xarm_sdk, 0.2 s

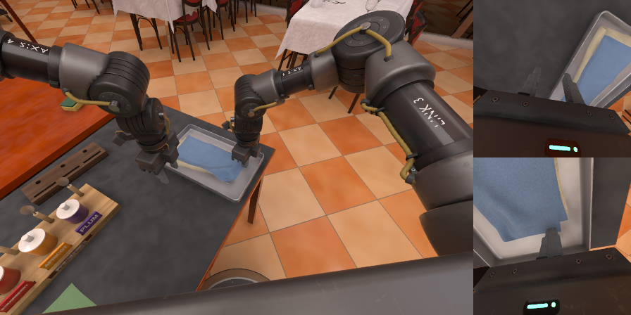R 524 -87 17, 1 0 -100, 81 -58 0, 0. L 454 147 111, -1 0 -100, 91 -42 -1, 44. Base. Head -7 53. Camera 124 -9 586, 60 -7 -79, -12 -99 0
right.set_servo_cartesian([523.9, -87.5, 17.2, 179.8, -0.4, 54.5])
right.set_gripper_position(0)
left.set_servo_cartesian([454.2, 146.8, 111.4, -179.6, 0.1, 65.2])
left.set_gripper_position(340)
base.move(0.0, 0.0, 0.0)
head.move(-6.9, 52.7)

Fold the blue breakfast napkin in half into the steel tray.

right.set_servo_cartesian([524.1, -87.7, 16.1, 179.8, -0.3, 54.5])
right.set_gripper_position(25)
left.set_servo_cartesian([489.1, 142.4, 100.4, -180.0, -0.1, 64.7])
left.set_gripper_position(317)
